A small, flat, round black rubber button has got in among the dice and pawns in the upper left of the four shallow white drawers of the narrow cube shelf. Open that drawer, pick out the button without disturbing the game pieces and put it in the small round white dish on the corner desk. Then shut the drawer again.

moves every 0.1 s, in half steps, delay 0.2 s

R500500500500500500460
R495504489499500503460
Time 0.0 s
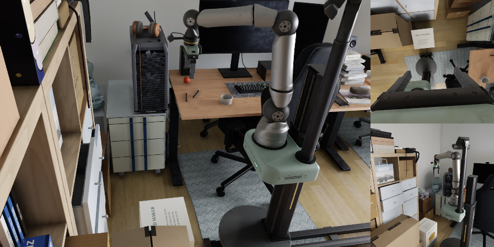C533 R511641580500600500483500598110e600577561

R488510473500500504460
R479516450499500507466
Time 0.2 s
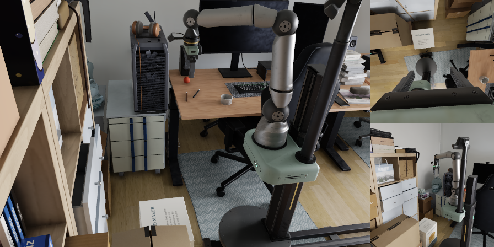C533 R511642579499600500483500598070e600577560

R468524429499500512500
R462528416498500514500
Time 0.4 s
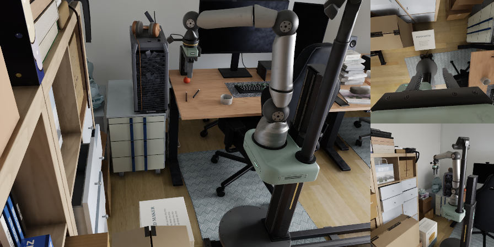C533 R509644574497600499483500598036e600577560

R461530410496500515500
R460532408496500515500
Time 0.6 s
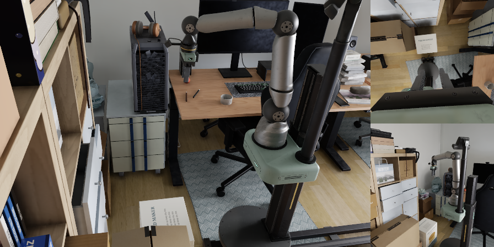C533 R504647565491600499483500598036e599577559

R460532406498500514500
R458530407499500516500
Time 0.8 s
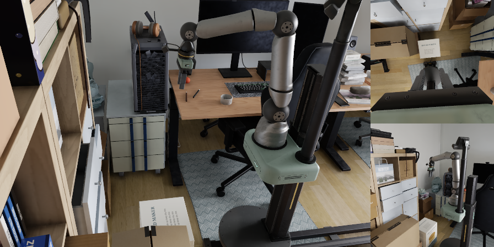C533 R500650555486599497483500598036e598577558

R459530409497500517500
R460530408496500515500
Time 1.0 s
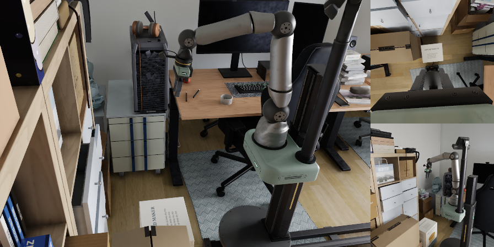C533 R495654544480598497483499599036e595578557

R459530409496500515500
R459530409497500517500
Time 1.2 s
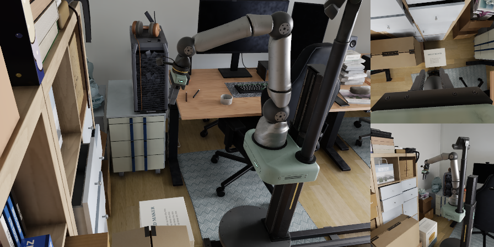C533 R491657534474597496483500599036e591578555

R460530408497500517500
R460530406496498515500
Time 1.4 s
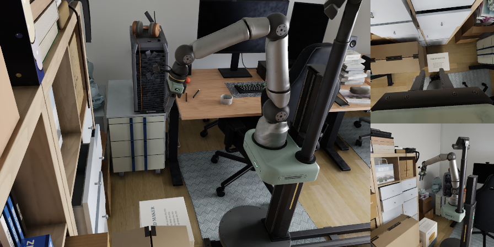C533 R486661524468595495483500599036e587579553

R459530409496498515500
R459530409499500516500
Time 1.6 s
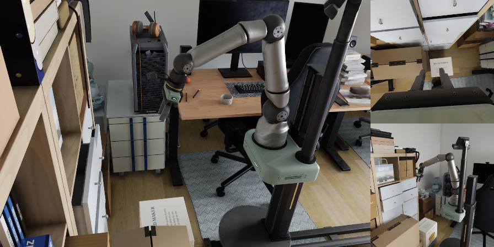C533 R481664513463593493482500598036e582581550

R460530408499500516500
R460530408497500517500
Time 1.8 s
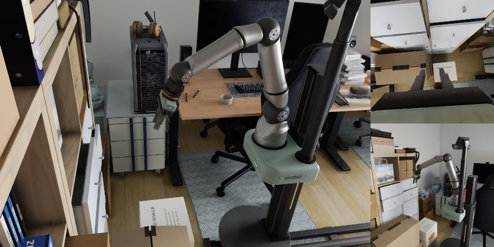C533 R477667503458590493482500598036e577583545

R459528411497500517500
R459528409496500515500
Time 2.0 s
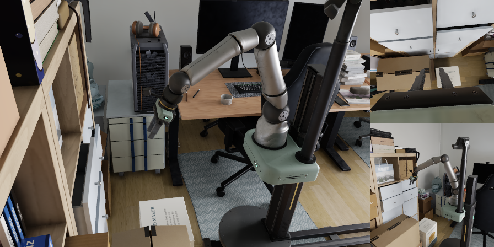C533 R472671492452588492483500598036e573586540

R459530409496500515500
R459530409497500517500
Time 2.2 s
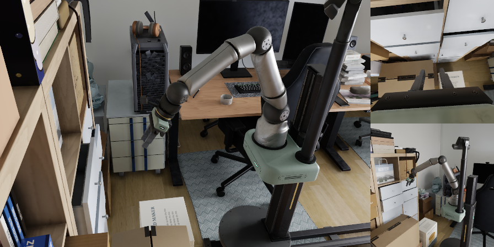C533 R468674482448585491483500598036e568590533

R460528408499500516500
R463526418498500514500
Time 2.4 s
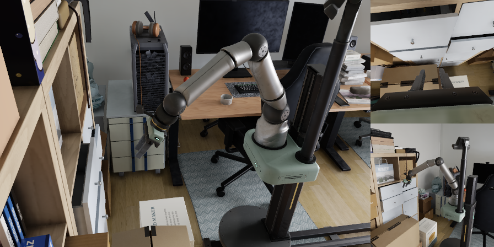C533 R463678472443581490483500598036e565594526

R468522431497500512500
R476516447498500510500
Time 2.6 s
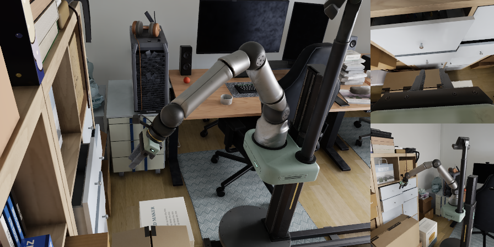C533 R459681462438578489483500598036e562600518

R484510465499500507500
R490504483500500504500
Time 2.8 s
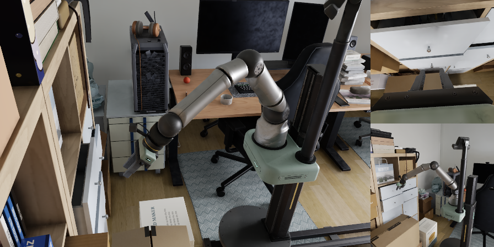C533 R456683456436576489483500598036e561604513

R496502495
hold
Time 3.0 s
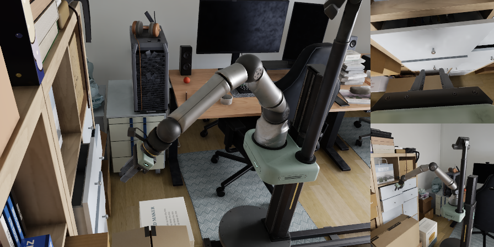C533 R455683453434575488483500598036e560605511

R500500500
hold
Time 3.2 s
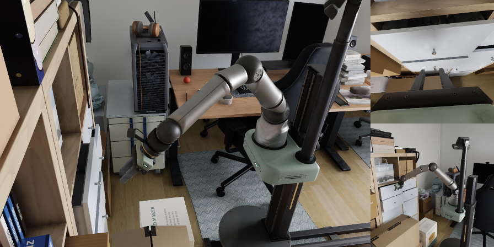C533 R455683453434574488483500598036e560605511

R491504500
R475510503
R455520503
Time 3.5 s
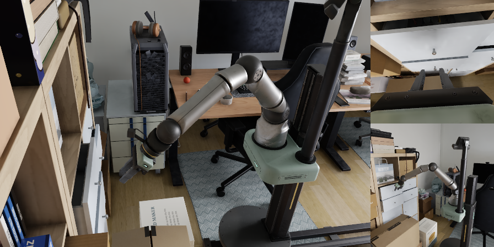C533 R455683453434574488483500598036e560606511

R438528500
R435530497
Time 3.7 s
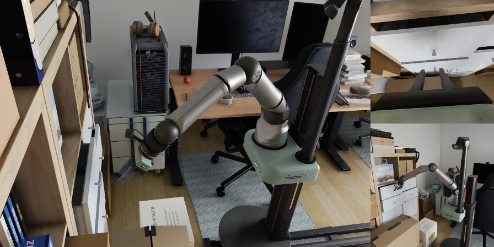C533 R451685453434574489483500599036e556609510

R442526498
R456518496
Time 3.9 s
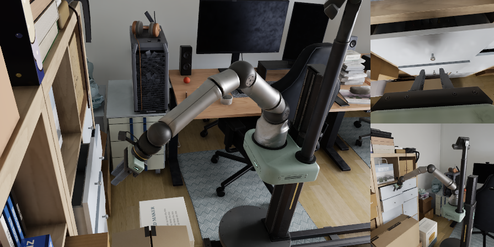C533 R444688453434575489483500599036e550615510

R469514494
R483508497
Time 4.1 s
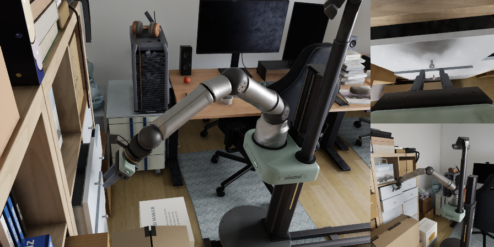C533 R438691453434575489483500599036e546620509

hold
hold
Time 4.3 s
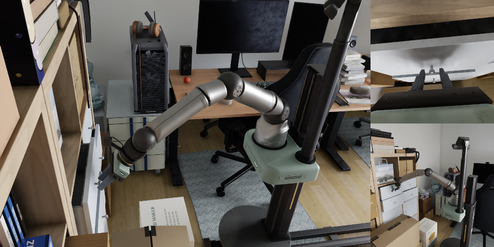C533 R435692452434575489483500598036e544623509

hold
R500500500500500500464
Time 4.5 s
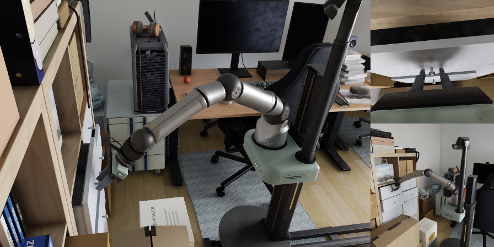C533 R435692452434574488483500598036e544623509

hold
hold
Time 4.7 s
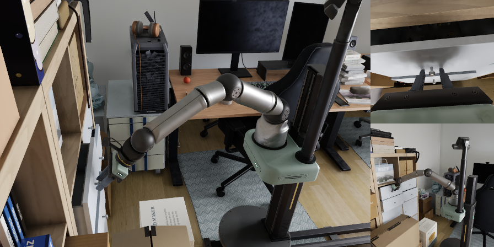C533 R435692452434574488483500598034e544623509

hold
R503502501
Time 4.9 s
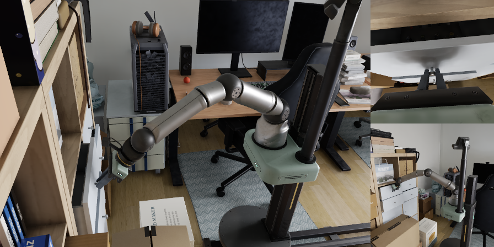C533 R435692452434574488483500598015e544623509

R515502504
R534502507
R555502510
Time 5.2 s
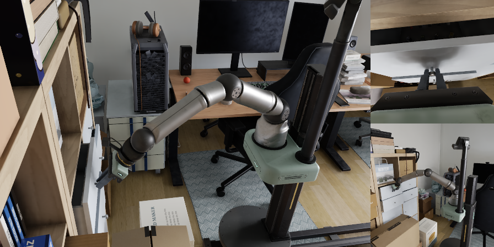C533 R435692452434574488483500598015e545621509

R572502513
R584502515
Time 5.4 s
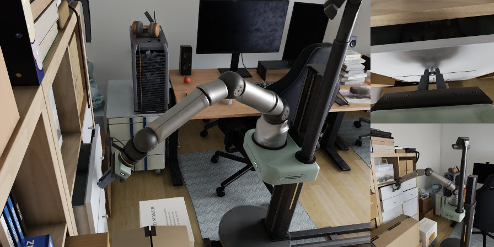C533 R439692453434574488482500598015e550617509

R589502517
R589502517501500497500
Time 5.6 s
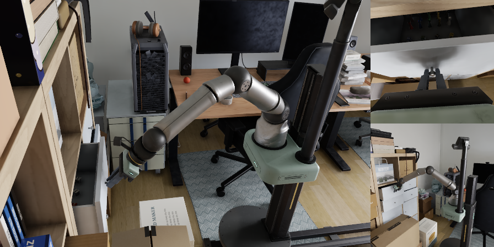C533 R448692454433574488482501598015e557610508

R589502517
R589500517501500497500
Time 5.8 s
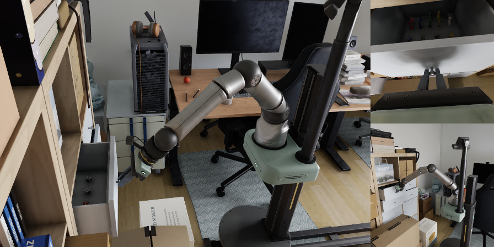C533 R457692456433573487482501598015e565605508

R588500515
R584500515501500497500
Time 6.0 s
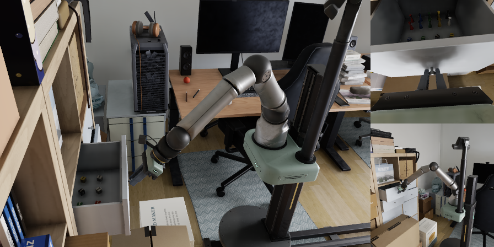C533 R467692458433573487482501598015e573600507

R579500515499500498500
R567500511
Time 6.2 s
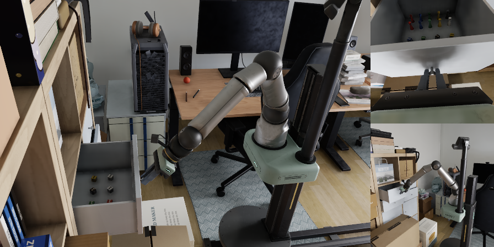C533 R477692460433573487482501598015e581597507

R552500509
R536500506499500498500
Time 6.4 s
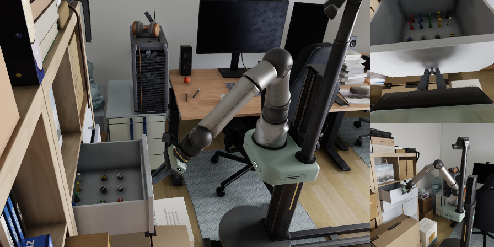C533 R485692461433573486482502598015e588595507

R526500504
R514500502
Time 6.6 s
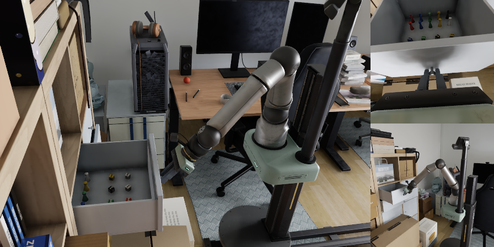C533 R490692462433573486482502598015e592594507

hold
hold
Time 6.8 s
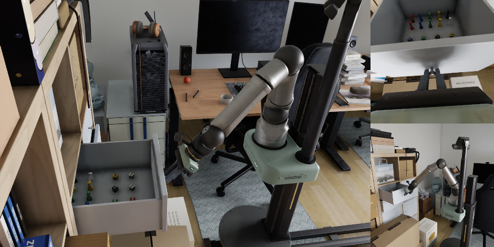C533 R492692462433573486482502598015e593594507

R500500500499500498516
hold
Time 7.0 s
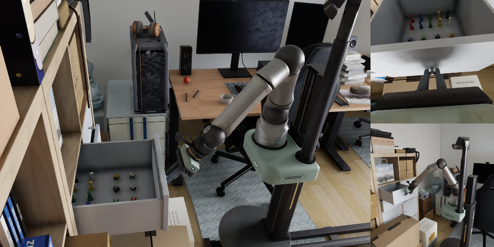C533 R492692462433573486482502598015e593594507

hold
R500500500500500500500
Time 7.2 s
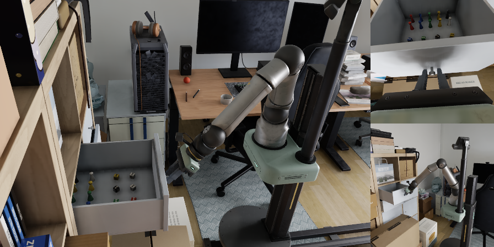C533 R492692462433573486482502598031e593593507

hold
R507490501
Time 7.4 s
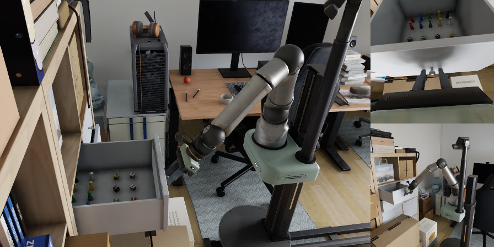C533 R492692462433573486482502598031e593593507

R515472504
R517446503500500496500
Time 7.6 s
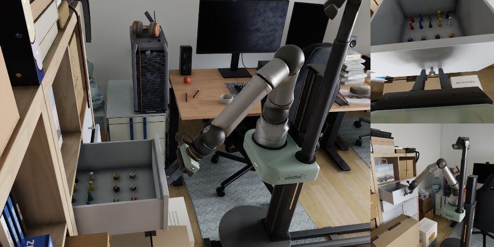C533 R493691462433573486482502598031e593593508

R513422500503498488500
R498406501504496480500
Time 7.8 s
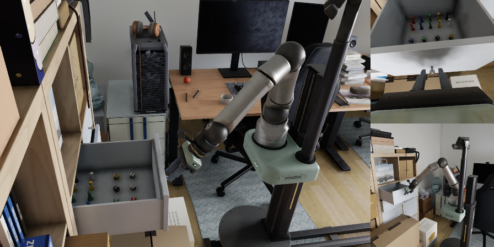C533 R495686463434574486482502598031e593589514

R483404497504496476500
R457426489506494471500
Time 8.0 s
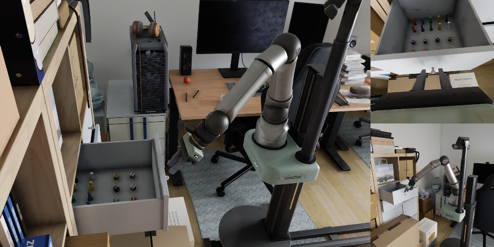C533 R495675463440579487481502598031e590586523

R429456484507494468500
R407484483506494471500
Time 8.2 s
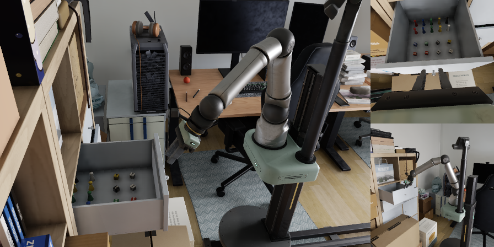C533 R491666462449585487479502598031e584586526

R401500481505494473500
R407506483505496478500
